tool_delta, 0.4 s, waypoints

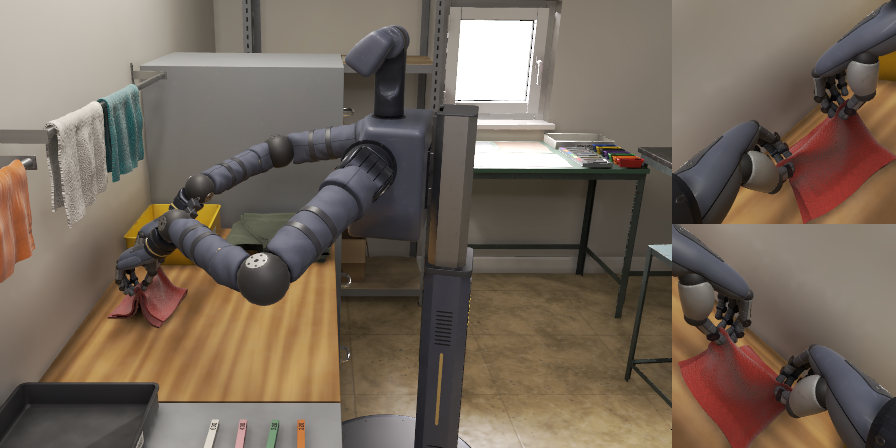R -447 643 1514, -7 99 -15, -96 -11 -25, 5, tips 17 42 122, 21 60 125, 4 63 125, -13 58 122, -27 59 110. L -445 643 1387, -8 98 18, 96 13 -26, 4, tips 18 -41 122, 22 -60 125, 4 -60 125, -12 -55 122, -27 -57 109. Base. Camera 731, 0 33 94, 100 -1 0

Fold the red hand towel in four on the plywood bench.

R501496458497496501495t501520491i499486495m500493497r500499499l500500500 L514501461505500505496t500480491i499515495m500507497r500500500l500500500 B500500500
